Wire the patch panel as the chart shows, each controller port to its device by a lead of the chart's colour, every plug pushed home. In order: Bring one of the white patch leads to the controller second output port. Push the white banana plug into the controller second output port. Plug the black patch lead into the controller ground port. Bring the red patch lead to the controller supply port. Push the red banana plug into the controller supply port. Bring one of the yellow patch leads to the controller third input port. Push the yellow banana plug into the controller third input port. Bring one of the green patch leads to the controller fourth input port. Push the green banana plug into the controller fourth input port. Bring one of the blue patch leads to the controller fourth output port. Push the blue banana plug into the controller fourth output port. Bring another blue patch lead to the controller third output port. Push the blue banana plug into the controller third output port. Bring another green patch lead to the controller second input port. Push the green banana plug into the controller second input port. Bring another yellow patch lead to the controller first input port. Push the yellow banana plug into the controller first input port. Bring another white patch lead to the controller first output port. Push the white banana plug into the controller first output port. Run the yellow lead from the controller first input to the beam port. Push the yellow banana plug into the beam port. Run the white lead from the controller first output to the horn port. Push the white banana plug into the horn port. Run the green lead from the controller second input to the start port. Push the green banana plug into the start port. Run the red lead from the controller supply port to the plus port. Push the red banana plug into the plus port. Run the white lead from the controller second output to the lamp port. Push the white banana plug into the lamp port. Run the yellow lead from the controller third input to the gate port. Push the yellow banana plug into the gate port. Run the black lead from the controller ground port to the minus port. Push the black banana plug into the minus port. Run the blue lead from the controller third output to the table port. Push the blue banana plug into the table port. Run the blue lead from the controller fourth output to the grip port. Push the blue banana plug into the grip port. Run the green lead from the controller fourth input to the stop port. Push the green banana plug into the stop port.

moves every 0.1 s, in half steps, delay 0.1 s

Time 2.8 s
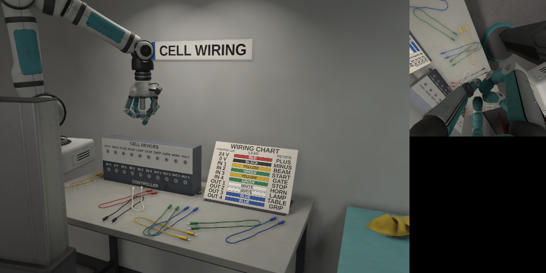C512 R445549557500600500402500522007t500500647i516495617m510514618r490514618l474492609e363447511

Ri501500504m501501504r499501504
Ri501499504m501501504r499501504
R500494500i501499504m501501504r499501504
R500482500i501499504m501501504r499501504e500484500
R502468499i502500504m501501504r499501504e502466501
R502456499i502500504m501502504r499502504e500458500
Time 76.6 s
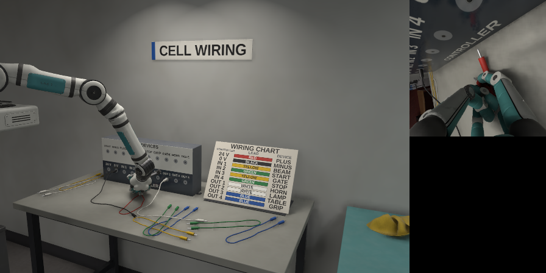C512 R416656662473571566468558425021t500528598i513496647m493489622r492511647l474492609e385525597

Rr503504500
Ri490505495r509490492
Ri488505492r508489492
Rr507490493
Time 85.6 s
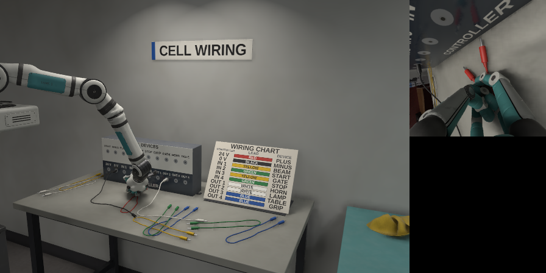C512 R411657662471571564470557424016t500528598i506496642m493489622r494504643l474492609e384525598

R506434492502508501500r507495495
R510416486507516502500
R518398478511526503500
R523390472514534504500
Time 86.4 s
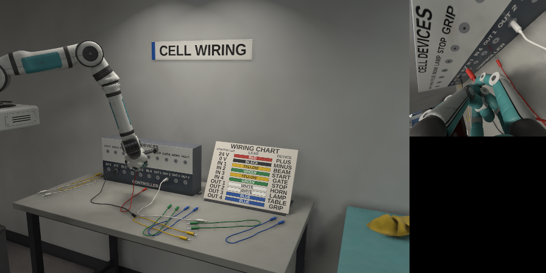C512 R420617654499559581442565451016t500529598i507496642m493489622r494504643l474492609e386488590

R524390470520550498500
R525388472522552495500
R525388472520552492500
R523388472518550490500
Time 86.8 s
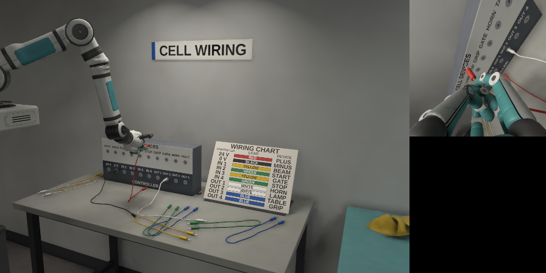C512 R427593647533547582431572487016t500528598i507496642m493489622r494504643l474492609e380468585

R523388474516550491500
R524386476515548489500
R521384479515544487500
R518384482511540488500
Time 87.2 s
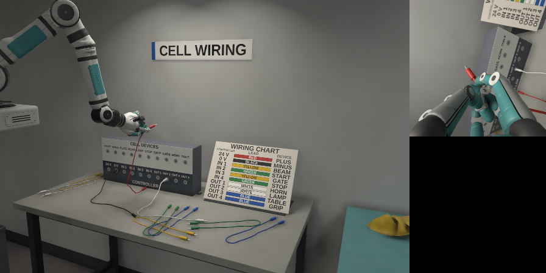C512 R434565640567533567440577523016t500529598i507496642m493489622r494504643l474492609e364448584

R513392488508532491500
R507402496506522492500
R502422499505512494500
R502438499
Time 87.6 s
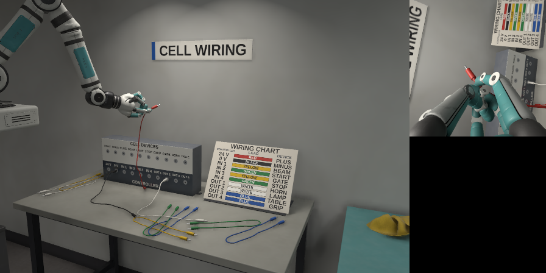C512 R436546638579526556449578535016t500528599i507496642m493489621r494504643l474492609e352438582

R500442500
R499434498
R498432499
R499432498
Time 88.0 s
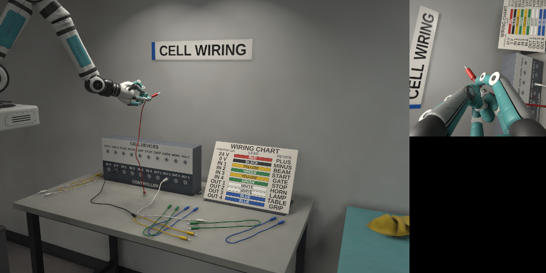C512 R436533638579526555449578536016t500529598i507496642m493489622r494504643l474492609e342431577

R499434498
R499434498
R499432498
R499430498
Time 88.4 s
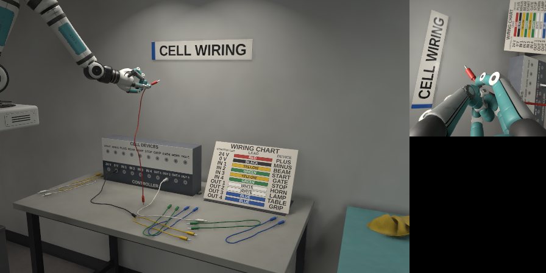C512 R436519638579526555449578536016t500528598i507496642m493489622r494504643l474492609e331426571

R499426498
R499428498
R499454498
R499482498
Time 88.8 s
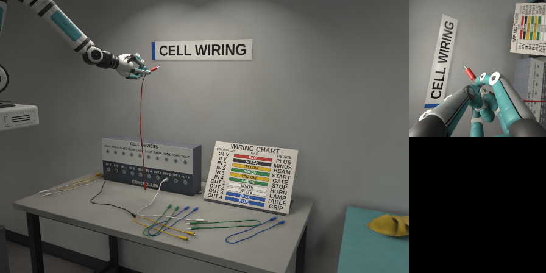C512 R436504638579525555450578536016t500529598i507496642m493489622r494504643l474492609e320423564

hold
hold
hold
hold
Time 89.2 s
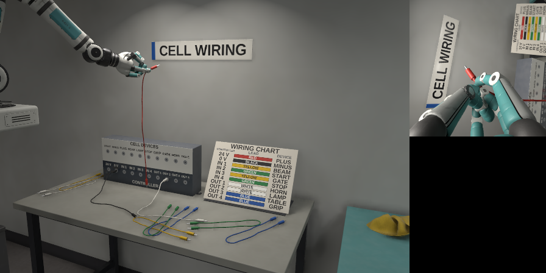C512 R436503638579526555449578536016t500528598i507496642m493489622r494504643l474492609e319423563

R499500498
R501500498
R501500498
hold
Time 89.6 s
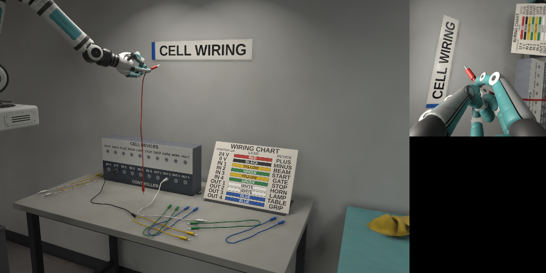C512 R436504638579526555449578536016t500528598i507496642m493489622r494504643l474492609e319423564

hold
hold
hold
hold
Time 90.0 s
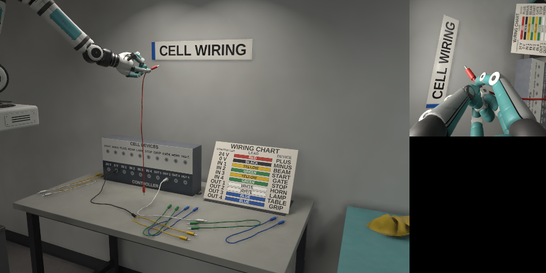C512 R436504638579526555449578536016t500529598i507496642m493489622r494504643l474492609e319423564

hold
hold
hold
hold
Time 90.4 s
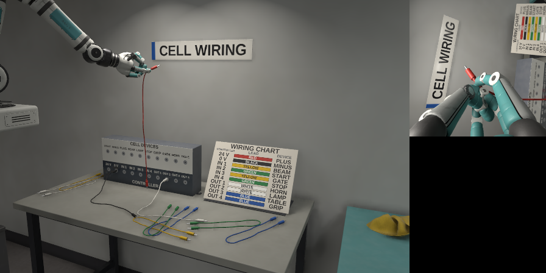C512 R436504638579526555449578536016t500528598i507496642m493489622r494504643l474492609e319423564

hold
hold
hold
hold
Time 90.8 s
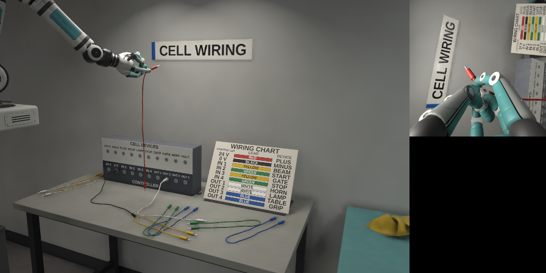C512 R436504638579526555449578536016t500529598i507496642m493489622r494504643l474492609e319423564

hold
hold
hold
hold
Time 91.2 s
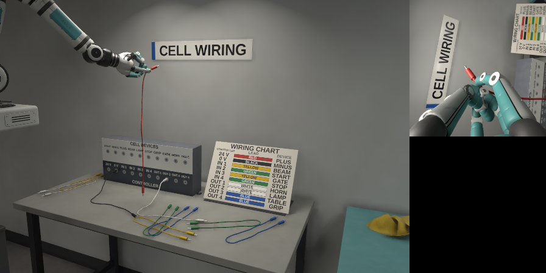C512 R436504638579526555449578536016t500528599i507496642m493489621r494504643l474492609e319423564

hold
hold
hold
hold
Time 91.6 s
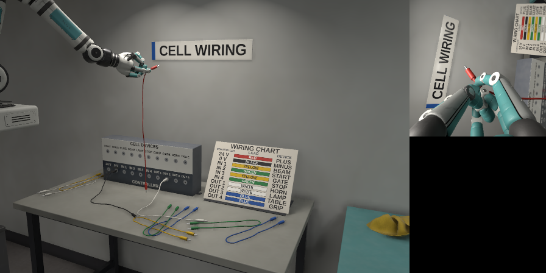C512 R436504638579526555449578536016t500529598i507496642m493489622r494504643l474492609e319423564

hold
hold
hold
hold
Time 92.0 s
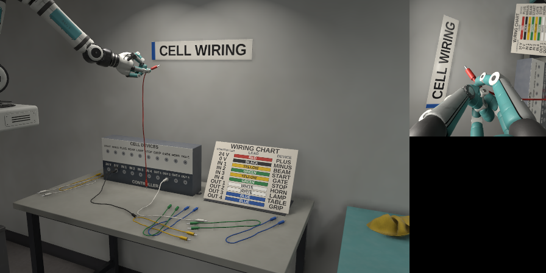C512 R436504638579526555449578536016t500528598i507496642m493489622r494504643l474492609e319423564

hold
Ri489505491r509491491
hold
hold
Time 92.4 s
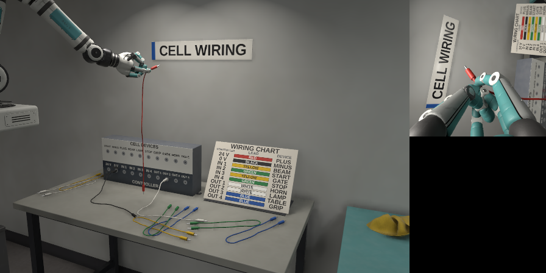C512 R436504638579526555449578536016t500529598i506496642m493489622r494504642l474492609e319423564

Ri489506491r509492491
hold
Rr510492491
hold
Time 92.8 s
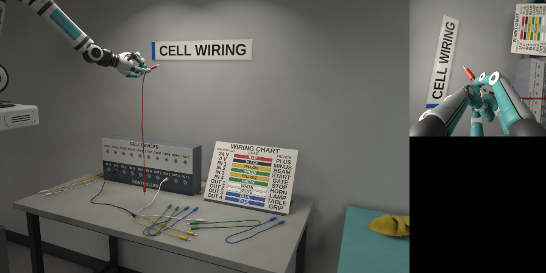C512 R436504638579526555449578536016t500528598i505496641m493489622r494503641l474492609e319423564

hold
hold
hold
hold
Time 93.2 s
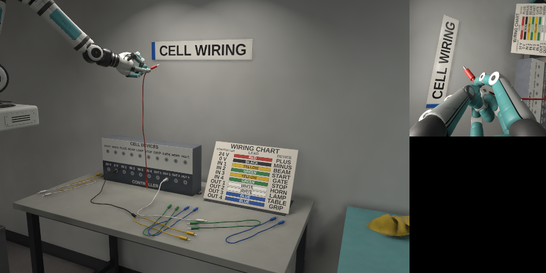C512 R436504638579526555449578536016t500529598i505496641m493489622r494503641l474492609e319423564

hold
hold
hold
hold
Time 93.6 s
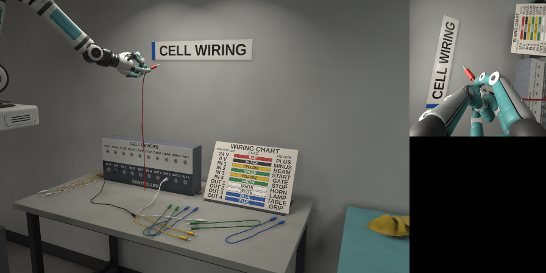C512 R436504638579526555449578536016t500528598i505496641m493489622r494503641l474492609e319423564

hold
hold
hold
hold
